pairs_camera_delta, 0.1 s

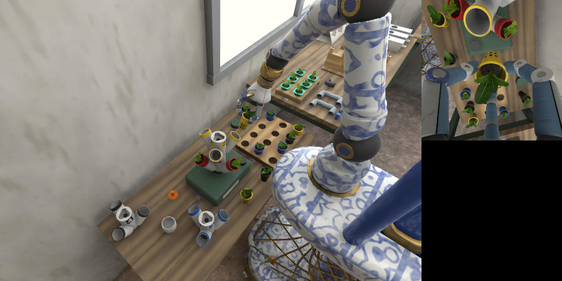R 149 -98 952, -28 69 67, -18 -72 67, 40, tips 0 -29 147, 24 14 146, -24 14 147. Base. Camera 980, -3 -64 -77

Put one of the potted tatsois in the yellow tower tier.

position x=-9 y=-1 z=-58 rotation rx=-3.4 ry=-1.2 rz=+5.7 grip=-14 thumb thumb_x=+0 thumb_y=+9 thumb_z=-2 index index_x=-10 index_y=-7 index_z=-4 middle middle_x=+11 middle_y=-6 middle_z=-4 | base forward=+0 left=+0 turn_left=+0.0
